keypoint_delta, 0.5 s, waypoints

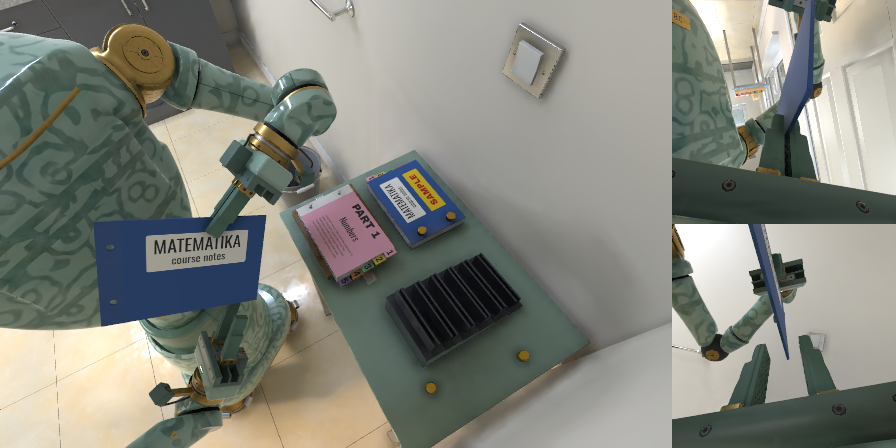R -209 541 171, 43 -63 65, 54 -39 -75, 30. L -202 398 252, -63 39 -67, 55 -39 -74, 2. Base. Camera 750, -7 85 53, 100 8 0

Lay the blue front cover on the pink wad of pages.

R514477521499499501500499502 L500500500498501504503498497 B500500500
